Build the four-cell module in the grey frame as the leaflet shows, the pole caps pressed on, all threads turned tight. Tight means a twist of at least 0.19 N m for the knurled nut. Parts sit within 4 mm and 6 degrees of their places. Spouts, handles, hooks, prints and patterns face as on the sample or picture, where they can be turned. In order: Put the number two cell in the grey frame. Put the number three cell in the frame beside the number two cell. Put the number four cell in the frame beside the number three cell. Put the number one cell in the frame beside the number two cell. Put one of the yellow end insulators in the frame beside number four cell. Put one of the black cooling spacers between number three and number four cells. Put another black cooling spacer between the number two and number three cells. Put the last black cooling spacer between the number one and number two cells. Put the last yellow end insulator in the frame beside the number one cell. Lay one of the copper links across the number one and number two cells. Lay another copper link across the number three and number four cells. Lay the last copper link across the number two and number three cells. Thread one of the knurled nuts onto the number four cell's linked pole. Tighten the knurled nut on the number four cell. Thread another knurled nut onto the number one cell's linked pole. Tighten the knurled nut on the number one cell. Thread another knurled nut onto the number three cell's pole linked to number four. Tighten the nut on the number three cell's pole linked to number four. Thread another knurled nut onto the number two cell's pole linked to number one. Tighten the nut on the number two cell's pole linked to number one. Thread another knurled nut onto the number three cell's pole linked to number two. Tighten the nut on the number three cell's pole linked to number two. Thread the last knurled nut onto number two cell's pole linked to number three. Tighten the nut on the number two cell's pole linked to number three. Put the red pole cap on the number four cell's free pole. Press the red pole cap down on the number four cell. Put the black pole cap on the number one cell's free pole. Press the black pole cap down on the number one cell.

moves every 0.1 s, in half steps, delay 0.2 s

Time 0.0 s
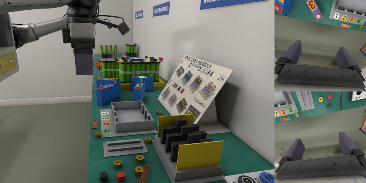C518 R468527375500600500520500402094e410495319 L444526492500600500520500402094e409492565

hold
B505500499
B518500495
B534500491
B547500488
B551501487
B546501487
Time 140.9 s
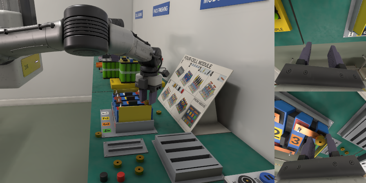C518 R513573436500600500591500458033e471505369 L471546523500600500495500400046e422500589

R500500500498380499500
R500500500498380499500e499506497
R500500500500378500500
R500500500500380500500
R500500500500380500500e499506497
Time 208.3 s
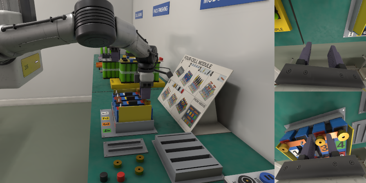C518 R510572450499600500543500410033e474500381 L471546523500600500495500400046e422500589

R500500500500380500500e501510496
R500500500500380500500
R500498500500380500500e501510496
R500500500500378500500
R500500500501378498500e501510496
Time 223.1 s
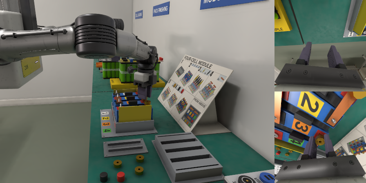C518 R510573450499600500561501579023e475507379 L471546523500600500495500400046e422500589

R502500501500608500500
R502500501500610500500e499488504
R503500502500610500500
R503500502500610500500
R503500502500608500500e500488507
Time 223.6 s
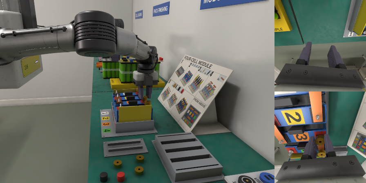C518 R510573449499600500600501510023e474504379 L471546523500600500495500400046e422500589

R503500502500610500500
R503500502500610500500
R503500502500610500500e499484509
R503500502498610499500
R504500501498610499500
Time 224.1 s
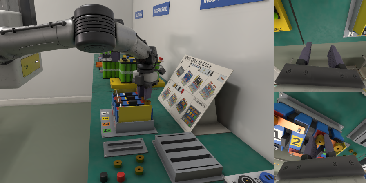C518 R509573450499600501553501416023e474501380 L471546523500600500495500400046e422500589

R504500501500610500500e499486509
R504500501500610500500
R504500501500610500500
R504500501498606499500e498484511
R504500501498590499500
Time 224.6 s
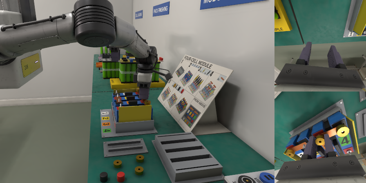C518 R509573450499600500467500406023e474498382 L471546523500600500495500400046e422500589

R504500501500572500500
R506500499500562500500
R503500499500556500500e498488506
R503500499498538499500
hold
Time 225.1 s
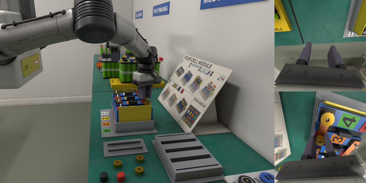C518 R510573450499600500413499450025e473495384 L471546523500600500495500400046e422500589

hold
hold
R503500502501502498510
R503500502501502498508
hold
hold
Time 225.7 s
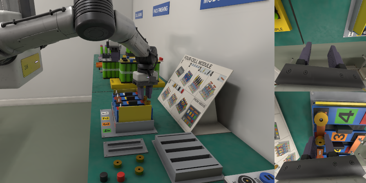C518 R510573450500600500408500460032e473494385 L471546523500600500495500400046e422500589

hold
R498500499
hold
hold
R500482500500498500500
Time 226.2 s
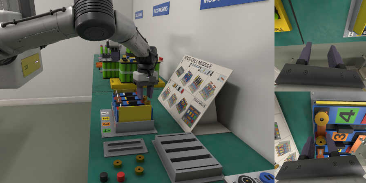C518 R510573450500600500408500461033e473494385 L471546523500600500495500400046e422500589

R499464494500494500507
R500452486500486500500
R499450476500472500500
R497466460500454500500e486486460
R497486446500436500500e486498448
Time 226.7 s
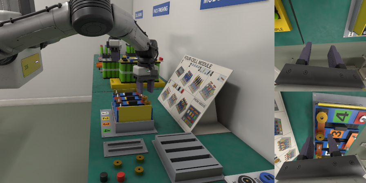C518 R510564447500600500413500450040e471490380 L471546523500600500495500400046e422500589

R495510435500422500500e487516439
R495524427500414500500e486526434
R495532423499410502500e483530434
R495530423499408502500e481530435
R495530423500408500500e477526437
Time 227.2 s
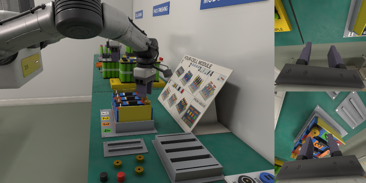C518 R509566429500600500468500405040e467494364 L471546523500600500495500400046e422500589

R495532423500408500500e475524440
R495532423500408500500e472526441
R494530425500408500500e469526441
R494530425500408500500e470528447
R495530423500410500500e468524450
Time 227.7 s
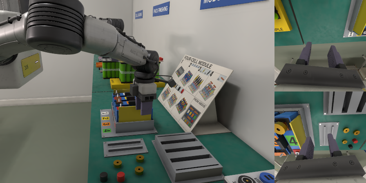C518 R507575408500600500551501414040e460501348 L471546523500600500495500400046e422500589

R495530423500410500500e469522456
R496532426500410500500e468522458
R495536435498418499500e473520465
R497538443498430499500
R497540457500448500500
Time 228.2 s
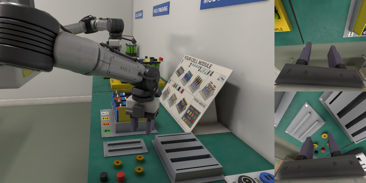C518 R505584387500600500599500484040e451508336 L471546523500600500495500400046e422500589

R498542470500464500500
R500534486500480500500
R501522496
R500510500
hold
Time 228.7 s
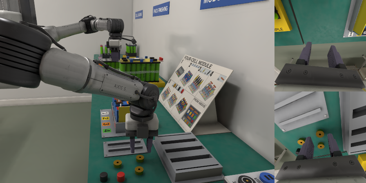C518 R505593382499600500600501507040e449512333 L471546523500600500495500400046e422500589

hold
hold
R500510500
R500522500
R500528500
R500528500501502498500e499524497
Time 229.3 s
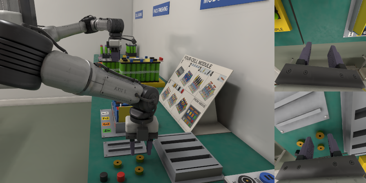C518 R505595382500600500600500507040e450514333 L471546523500600500495500400046e422500589

R500522500
R498514499
R500506500
hold
hold
